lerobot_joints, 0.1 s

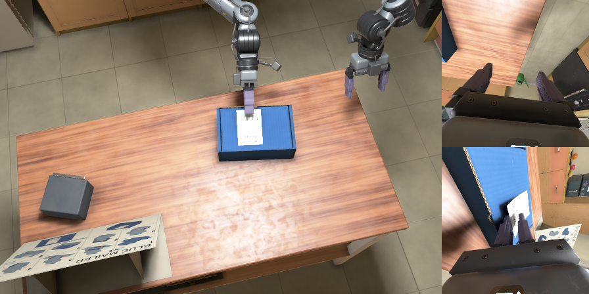R joints -8 2 -51 89 51 -26 94, 426 -19 106, 82 -2 -57, 57 -1 82, 16. L joints -13 35 -1 115 -55 -62 84, 407 332 161, 42 7 -91, -17 99 0, 93. Torso joints 785. Base. Camera 1067 -110 1343, -39 0 -92, 5 100 -2
{"right_j1.pos": -8.2, "right_j2.pos": 2.3, "right_j3.pos": -51.4, "right_j4.pos": 88.7, "right_j5.pos": 50.8, "right_j6.pos": -25.7, "right_j7.pos": 93.9, "right_grip.pos": 17, "left_j1.pos": -12.8, "left_j2.pos": 34.6, "left_j3.pos": -1.1, "left_j4.pos": 115.1, "left_j5.pos": -55.4, "left_j6.pos": -62.3, "left_j7.pos": 84.1, "left_grip.pos": 99, "t1.pos": 785.0, "forward.pos": 0.0, "left.pos": 0.0, "turn_left.pos": 0.0}

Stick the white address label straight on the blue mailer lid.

{"right_j1.pos": -8.2, "right_j2.pos": 2.3, "right_j3.pos": -51.4, "right_j4.pos": 88.8, "right_j5.pos": 50.8, "right_j6.pos": -25.7, "right_j7.pos": 93.9, "right_grip.pos": 17, "left_j1.pos": -12.8, "left_j2.pos": 34.6, "left_j3.pos": -1.1, "left_j4.pos": 115.1, "left_j5.pos": -55.4, "left_j6.pos": -62.3, "left_j7.pos": 84.1, "left_grip.pos": 99, "t1.pos": 785.0, "forward.pos": 0.0, "left.pos": 0.0, "turn_left.pos": 0.0}
